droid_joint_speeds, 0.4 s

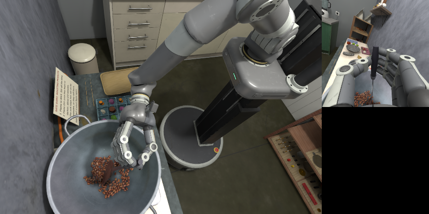R joints -30 53 -18 108 -27 -109 127, 588 395 428, 15 99 -7, 92 -11 38, 10, tips 0 -19 176, 30 15 177, 0 14 177, -30 13 177. Torso joints 955. Base. Camera 615 505 950, -21 -47 -86, -98 11 18

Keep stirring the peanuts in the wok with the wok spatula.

[-0.29, -0.19, -0.45, -0.06, -0.37, 0.36, 0.09, 1.00, 0.000, 0.000, 0.000, 0.000, 0.000, 0.000, 0.000, 0.000, 0.000, 0.000, 0.000, 0.000, -0.002, 0.000, 0.000, 0.000]
